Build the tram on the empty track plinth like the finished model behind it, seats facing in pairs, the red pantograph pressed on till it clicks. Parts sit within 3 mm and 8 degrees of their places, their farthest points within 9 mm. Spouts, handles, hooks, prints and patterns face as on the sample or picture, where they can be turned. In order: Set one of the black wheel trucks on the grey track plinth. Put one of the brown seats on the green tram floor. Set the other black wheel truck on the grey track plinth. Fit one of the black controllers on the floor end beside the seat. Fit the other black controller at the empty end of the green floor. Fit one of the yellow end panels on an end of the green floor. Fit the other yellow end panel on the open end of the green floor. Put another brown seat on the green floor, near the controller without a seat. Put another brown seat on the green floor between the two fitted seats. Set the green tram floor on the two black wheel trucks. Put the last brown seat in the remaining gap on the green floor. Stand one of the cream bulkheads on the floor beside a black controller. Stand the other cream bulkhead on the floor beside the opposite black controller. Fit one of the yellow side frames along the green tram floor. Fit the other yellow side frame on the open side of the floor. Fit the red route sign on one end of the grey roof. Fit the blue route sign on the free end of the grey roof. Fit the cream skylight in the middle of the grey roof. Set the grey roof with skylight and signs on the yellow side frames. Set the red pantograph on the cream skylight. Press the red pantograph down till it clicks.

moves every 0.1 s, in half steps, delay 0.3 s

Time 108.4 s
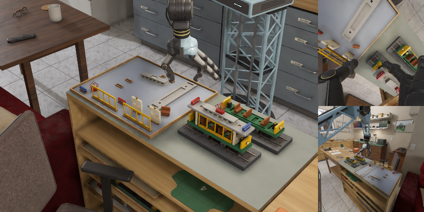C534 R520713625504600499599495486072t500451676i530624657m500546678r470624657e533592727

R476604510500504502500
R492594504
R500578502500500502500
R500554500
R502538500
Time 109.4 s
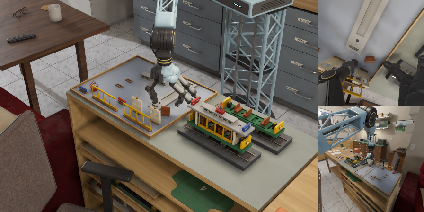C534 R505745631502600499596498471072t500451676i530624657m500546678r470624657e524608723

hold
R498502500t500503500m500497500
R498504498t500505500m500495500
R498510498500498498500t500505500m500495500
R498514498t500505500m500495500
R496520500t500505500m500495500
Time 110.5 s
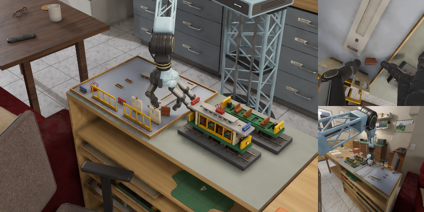C534 R504750630503600499596497472055t500459676i530624657m500538678r470624657e523612722

R500504500t500505500m500495500
Rt500505500m500495500
Rt500505500m500495500
Rt500505500m500495500
Rt500501500m500499500
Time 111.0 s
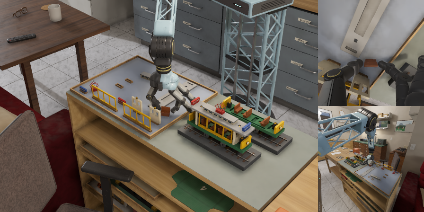C534 R504753630503600499596497472040t500466676i530624657m500530678r470624657e523614721

Rt500505499i500498502m500492498r500498502
Rt500510497i500493506m500483494r500493506
Rt500515495i500493506m500477491
Ri500492506m500479492r500492506
Rt500515495i500492506m500478492r500492506
R500496500i500492506r500492506
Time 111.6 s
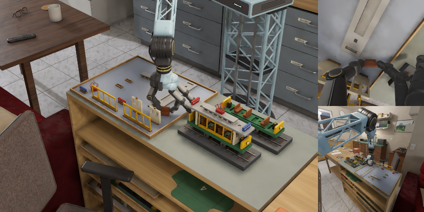C534 R504753630503600498596497472033t500470676i530620661m500526678r470620661e523614721

R502480500i500492505m500478493r500492505
R502460500i500492505r500492505
R504430498i500492505r500492505
R510410498i500492505m500478492r500492505
R522398492502494498500
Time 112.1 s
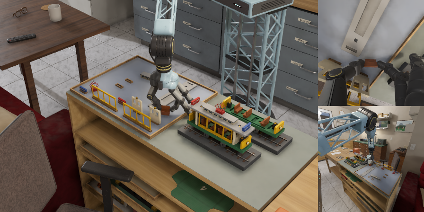C534 R504751630503600498596497472032t500470675i530608670m500526678r470608670e523613721

R534398488504488498500
R550406481504478498500
R564416475506468496500
R580434471506462496500
R588450467506462496500
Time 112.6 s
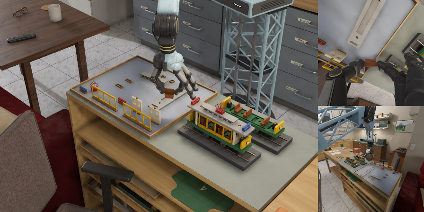C534 R510728628503600500597497477032t500471675i530599675m500526678r470599675e527601726

R598470463506462496500
R602482463508462496500
R604498463508462498500
R604502461506462498500
R604508463506462500500
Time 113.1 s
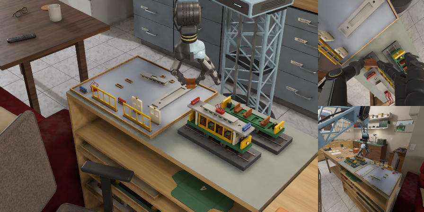C534 R532714620506600506599494510032t500471675i530599675m500526678r470599675e535597722

R604514463506462500500
R606518463506462500500
R604520463506462500500
R602524463506464500500
R598532465506464502500
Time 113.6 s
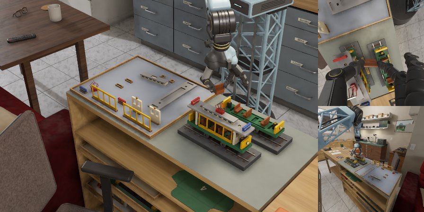C534 R558715610503599514590492542032t500471675i530599675m500526678r470599675e547605709

R592544469506468502500
R580550473504476502500
R558554481500486500500
R536550488
R516540494
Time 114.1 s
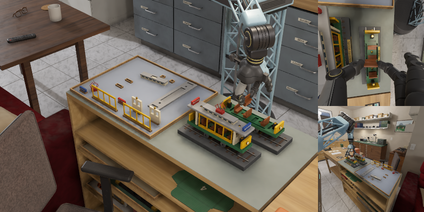C534 R583724601497598520573489567032t500471675i530599675m500526678r470599675e564618696

R506528498
R502518500500500500500
R500510502
hold
hold
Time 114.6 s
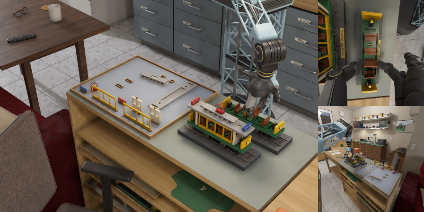C534 R590734598496598520571489570032t500471675i530599675m500526678r470599675e571627691

hold
hold
R500502500
R500508500
R500510500
R500510500498500500500
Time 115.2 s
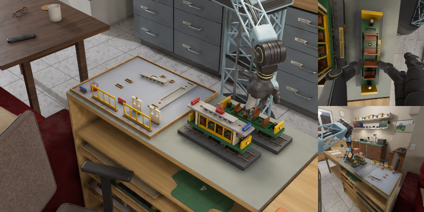C534 R590735598496598520571489570032t500471675i530599675m500526678r470599675e571628691

R500508498496500498500
R498508496494500496500
R496508500486500494500
R496508506478500492500e446454529
R496506510476500492500
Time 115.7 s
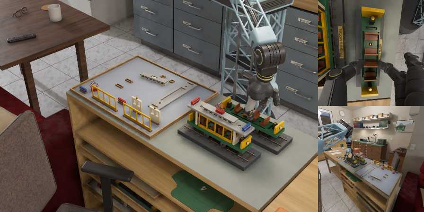C534 R590738598497598518570489570032t500471675i530599675m500526678r470599675e570629691

R498508510480500492500
R500510506484500494500
hold
hold
R500502500500500498500
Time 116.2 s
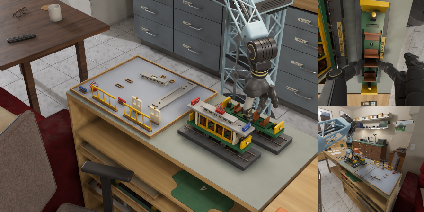C534 R590740599502600502570497571032t500471675i530599675m500526678r470599675e561620696

hold
Rt500511497m500483494
Rt500504499m500494498
R500500500t500499500m500500501
Rm500501500
